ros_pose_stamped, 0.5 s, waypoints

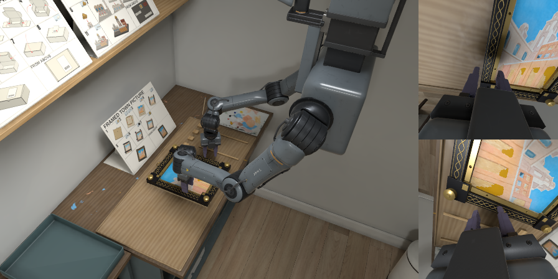R 490 -112 89, 0 0 -100, 84 55 0, 41. L 491 126 90, 0 1 -100, -1 -100 -1, 40. Base. Camera -35 1069 1370, 30 -67 -68, -90 -43 2
right_pose: {position: {x: 0.4895, y: -0.1120, z: 0.0885}, orientation: {x: 0.474, y: 0.880, z: 0.000, w: 0.001}}
right_gripper: {position: 0.0408}
left_pose: {position: {x: 0.4910, y: 0.1258, z: 0.0897}, orientation: {x: -1.000, y: 0.005, z: 0.000, w: 0.004}}
left_gripper: {position: 0.0401}
base: {forward: 0.0000, left: 0.0000, turn_left: 0.000}

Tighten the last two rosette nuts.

right_pose: {position: {x: 0.4895, y: -0.1125, z: 0.0883}, orientation: {x: -0.020, y: 1.000, z: 0.001, w: -0.001}}
left_pose: {position: {x: 0.4913, y: 0.1265, z: 0.0897}, orientation: {x: -0.872, y: -0.489, z: -0.004, w: 0.003}}
base: {forward: 0.0004, left: 0.0000, turn_left: 0.000}
